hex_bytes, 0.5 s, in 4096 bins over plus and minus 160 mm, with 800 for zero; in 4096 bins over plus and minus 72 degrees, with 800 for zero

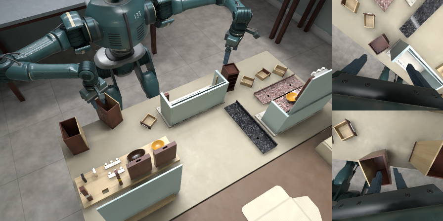R -304 870 675, 0 100 0, -65 0 -76, 32. L 312 779 906, -1 100 -1, -52 -1 -85, 110. Base. Camera 1039, 0 81 59, 100 0 0

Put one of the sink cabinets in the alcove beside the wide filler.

7FD802984800800800B45800800800800800800000800800800
